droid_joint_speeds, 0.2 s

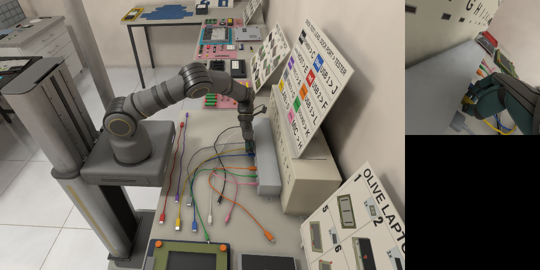R joints -8 62 34 80 118 -82 -22, 487 136 42, 7 -2 -100, -5 -100 2, 8, tips 12 28 104, 20 49 105, 5 49 104. Torso joints 585. Base. Camera 391 -594 776, -10 74 -67, 100 8 -5

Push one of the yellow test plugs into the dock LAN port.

[-0.01, 0.02, -0.01, -0.07, 0.00, 0.00, 0.03, 1.00, 0.000, 0.000, 0.000, 0.000, 0.000, 0.000, 0.000, 0.000, 0.000, 0.000, 0.000, 0.000, 0.00]
